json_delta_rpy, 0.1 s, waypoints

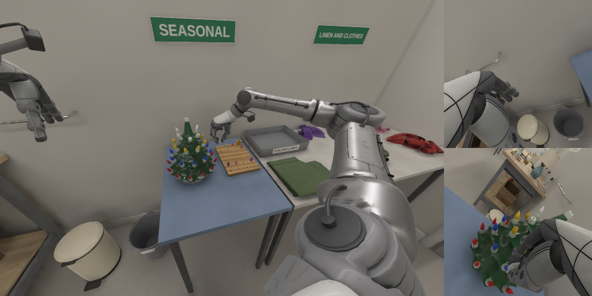R 622 -422 234, 18 -4 -98, 50 86 6, 3, tips 17 41 134, 26 63 136, 7 57 133, -11 46 61. L 629 72 443, 0 0 -100, -100 0 0, 104, tips 9 10 133, 25 -112 135, 6 -113 135, -11 -113 131. Base. Head -37 33. Camera 127 -56 590, 67 -51 -55, -61 -80 0

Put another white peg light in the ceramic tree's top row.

{"right": {"position": {"x": -2.6, "y": 58.2, "z": 40.7}, "rotation": {"roll": -3.6, "pitch": -5.6, "yaw": 10.7}, "grip": 0.00, "thumb": {"thumb_x": -0.6, "thumb_y": 6.1, "thumb_z": -2.0}, "index": {"index_x": -1.8, "index_y": -7.7, "index_z": -2.7}, "middle": {"middle_x": 0.0, "middle_y": -0.5, "middle_z": -0.2}, "ring": {"ring_x": 0.0, "ring_y": 0.5, "ring_z": -0.5}}, "left": {"position": {"x": -0.3, "y": 0.0, "z": 0.2}, "rotation": {"roll": -0.1, "pitch": -0.1, "yaw": 0.0}}, "base": {"forward": -0.3, "left": -0.2, "turn_left": 0.1}, "head": {"pan": 0.6, "tilt": 0.2}}
